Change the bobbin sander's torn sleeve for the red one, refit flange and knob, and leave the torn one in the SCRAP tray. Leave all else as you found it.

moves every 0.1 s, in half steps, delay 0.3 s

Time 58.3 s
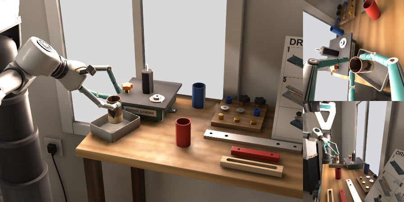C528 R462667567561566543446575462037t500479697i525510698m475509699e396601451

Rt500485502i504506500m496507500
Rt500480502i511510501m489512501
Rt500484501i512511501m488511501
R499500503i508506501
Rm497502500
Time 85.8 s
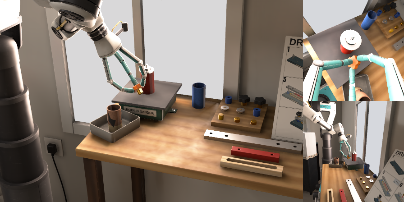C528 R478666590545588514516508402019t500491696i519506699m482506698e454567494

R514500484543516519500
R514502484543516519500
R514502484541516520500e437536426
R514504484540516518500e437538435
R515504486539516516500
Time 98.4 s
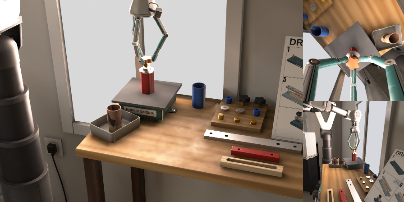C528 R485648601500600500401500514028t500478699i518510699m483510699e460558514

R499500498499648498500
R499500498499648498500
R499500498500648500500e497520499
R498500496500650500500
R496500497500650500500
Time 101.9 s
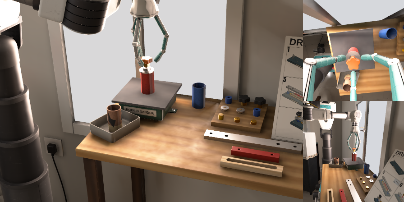C528 R486648601500600499571500429046t500471699i526515699m474515699e456576514

R498498501500352500500e508464498
R498498501498352501500
R499498503498352501500
R497498504498352501500
R497498504501352502500
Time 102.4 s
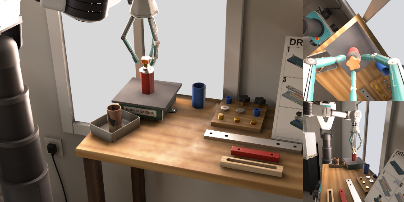C528 R486648601501600500597499525046t500471699i526515699m474515699e458569513

R498498501500350500500
R498498501500350500500e505474502
R498498501498352501500
R499498503498352501500
R499498503498352501500
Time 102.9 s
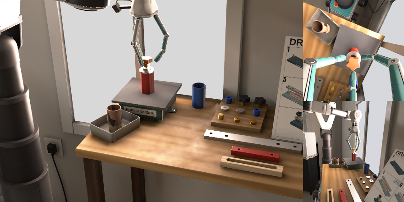C528 R486648601501600500527500596046t500471699i526515699m474515699e459564513

R498500501500352500500e503478501
R498498501500352500500
R500498500500352500500
R498498501500350500500t500502500i498499500m502499500
R498498501500350500500t500504500i496498500m504498500
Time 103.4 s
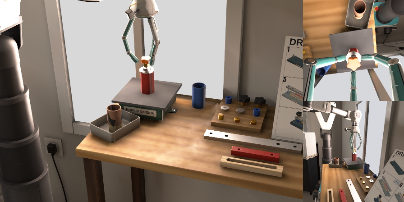C528 R486648601500600500431500572046t500471699i526515699m474515699e460559514

R498498501500356500500m504498500
R498498501500378500500t500504500i496498500m504498500e503486505
R499498503500406500500t500504500i496498500m504498500
R499498503500444500500m504498500
R499498503500480500500t500504501i496498501m501500500
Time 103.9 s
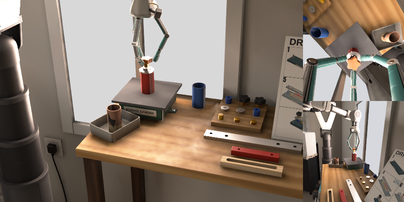C528 R486648601500600500403500477038t500475699i522513699m478513699e460556514

R498498501499522498500i501500501
R498498501499560498500t500502500i497497499m505497499
R498500501500598500500t500507497i489493496m514492496
R498500501500624500500t500514494i480489492m520487492e499510498
R500500500500640500500t500511496i485493495m514490495
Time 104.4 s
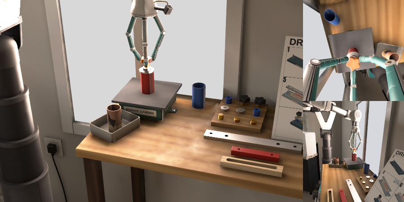C528 R486648601500600500411500454033t500479700i520512700m479513700e460556514

R500498500500646500500
R500498500500648500500t500511497i485492495m514489495
R498498501500648500500
R498498501500648500500e498518501
R498498501499648498500t500512496i483491494m516487494
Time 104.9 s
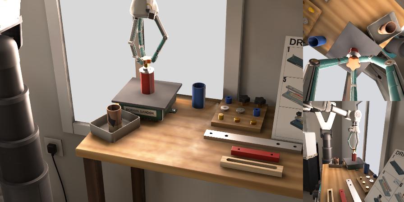C528 R486648601500600500408500540029t500480699i518511699m482512699e460559514

R498498501499650498500t500510497i486493495m513489495
R498498501499650498500e497518499
R498498501500650500500
R498498501500648500500
R498498501502648499500
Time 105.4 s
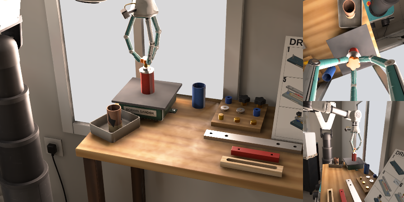C528 R486648601501600500488500599029t500479699i518511699m481511699e459563514

R498498501502648499500e496524495
R498498501500650500500
R498498501500650500500
R498498501500648500500
R498498501499648498500
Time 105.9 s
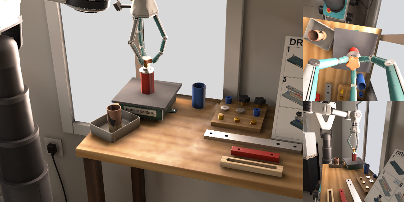C528 R486648601500600500580500560029t500479699i518511699m481511699e458567513

R498498501500648500500e492530502
R498498501500650500500
R496498502502650499500
R496498502499646498500
R496498502499630498500e491532504
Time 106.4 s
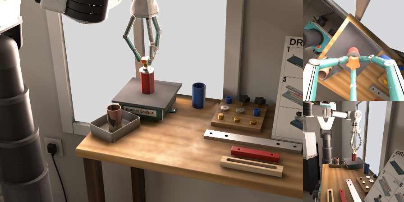C528 R486648601500600499592500462029t500479699i518511699m481511699e457574514

R499498503499606498500t500508498i490495497m510492497
R499498503500572500500t500503499i497498499m503497499
R499498503500540500500t500499500i501500500m499500500
Rt500499500i501501500m499500500
Rt500498500i501501500m499501500
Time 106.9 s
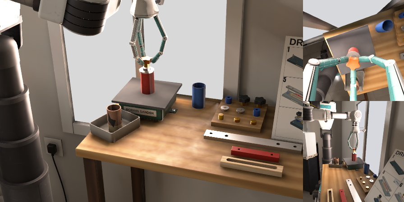C528 R486648601500600500526500403030t500479699i518511699m481511700e455580515

Rt500498500i502501500m498501500
Rt500494500i505503500m495502500
Ri505503500
Ri504502500
R498498501500492500500t500499501
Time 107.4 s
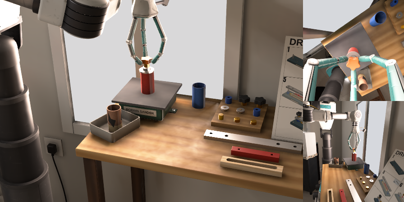C528 R486648601500600500514500401036t500476699i521512699m478513700e455581515

R498498501500458500500t500499501
R498498501500420500500
R498498501500384500500e510466493
R498498501500366500500
R498498501500356500500
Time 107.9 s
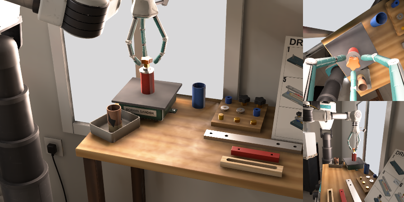C528 R486648601500600500526500403046t500470700i525515699m474515700e455580515

R498498501500352500500
R499498503500352500500e510462497
R499498503500352500500
R499498503498352501500
R498498501498352501500
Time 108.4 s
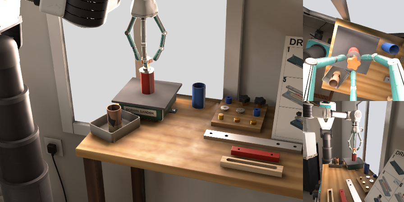C528 R486648601500600500593500465046t500470700i525515699m474515700e457573513

R498498501498352501500
R498498501500352500500e505468497
R499498503500352500500
R498498501500350500500
R496500502498350501500
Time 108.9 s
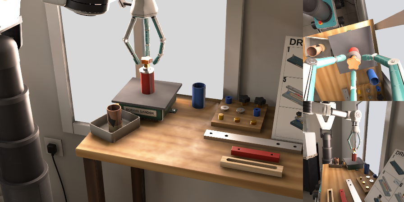C528 R486648601501600499578500563046t500470700i525515699m474515700e459566514

R498498501498350501500
R499498503498352501500
R498498501500352500500e504480503
R498498501500352500500
R498498501500352500500
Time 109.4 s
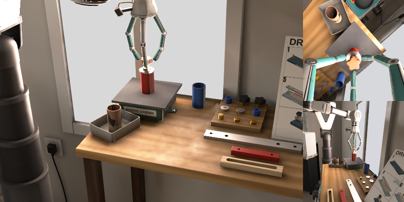C528 R486648601501600500485500599046t500470700i525515699m474515700e459561514

R498498501500352500500
R499498503498352501500e502480504
R499498503498352501500
R499498503500352500500t500504500i498498501m504498500
R498498501500352500500t500506500i496498501m505497500
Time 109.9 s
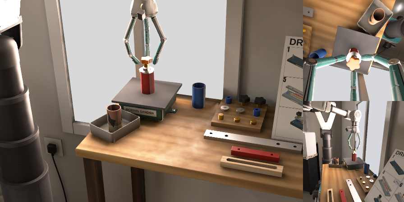C528 R486648601500600500407500537046t500470700i525515699m474515700e460558514

R498498501500356500500t500506500i496497500m505497500
R498498501500372500500t500506500i495497500m505497500e502486504
R499498503500396500500t500506500i495497500m505497500
R499498503500436500500t500501500i495497500m505497500
R498498501500478500500t500505498i494495497m507497497
